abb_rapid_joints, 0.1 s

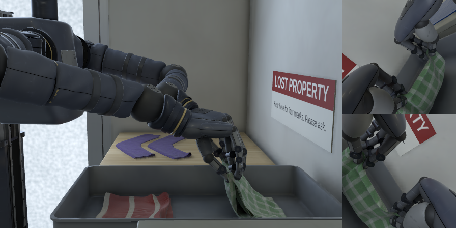R joints 85 78 -103 125 17 -44 59, 544 -318 122, 43 -19 -88, 87 34 35, 0, tips 15 35 124, 22 49 125, 5 48 126, -12 47 121, -28 48 110. L joints 77 3 -95 95 13 -62 72, 537 -197 122, 43 -18 -89, -68 58 -45, 0, tips 17 -45 124, 23 -55 127, 4 -51 125, -12 -47 122, -27 -49 110. Torso joints 654. Base. Camera 473 -1061 355, -7 99 -15, 100 7 0
T_ROB_R: MoveAbsJ [84.7,77.5,-102.8,124.6,16.8,-44.0,58.6], vmax, fine, tool0;
T_ROB_R: g_MoveTo 0.0;
T_ROB_R: Set_thumb [15.1,34.8,124.3];
T_ROB_R: Set_index [21.8,49.5,125.4];
T_ROB_R: Set_middle [5.4,48.2,126.2];
T_ROB_R: Set_ring [-12.1,46.7,121.5];
T_ROB_R: Set_little [-27.7,48.5,109.5];
T_ROB_L: MoveAbsJ [76.6,2.7,-94.8,95.2,13.5,-61.7,72.4], vmax, fine, tool0;
T_ROB_L: g_MoveTo 0.0;
T_ROB_L: Set_thumb [17.2,-44.6,123.5];
T_ROB_L: Set_index [23.1,-55.1,126.5];
T_ROB_L: Set_middle [4.3,-50.6,125.2];
T_ROB_L: Set_ring [-12.4,-47.2,121.9];
T_ROB_L: Set_little [-27.2,-48.7,109.6];
Set_torso [653.9];
Set_base [0.0,0.0,0.0];

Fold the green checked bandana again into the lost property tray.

T_ROB_R: MoveAbsJ [79.7,80.8,-104.5,128.5,7.7,-44.1,64.4], vmax, fine, tool0;
T_ROB_R: Set_thumb [18.2,65.2,111.0];
T_ROB_R: Set_index [18.7,31.4,117.0];
T_ROB_R: Set_middle [4.4,38.7,121.2];
T_ROB_R: Set_ring [-12.1,46.8,121.6];
T_ROB_R: Set_little [-27.6,48.4,109.5];
T_ROB_L: MoveAbsJ [73.3,1.8,-97.7,98.6,8.6,-65.5,76.3], vmax, fine, tool0;
T_ROB_L: Set_thumb [18.7,-70.8,110.0];
T_ROB_L: Set_index [19.4,-35.6,117.9];
T_ROB_L: Set_middle [4.9,-42.0,120.6];
T_ROB_L: Set_ring [-12.4,-47.1,121.9];
T_ROB_L: Set_little [-27.1,-48.6,109.6];
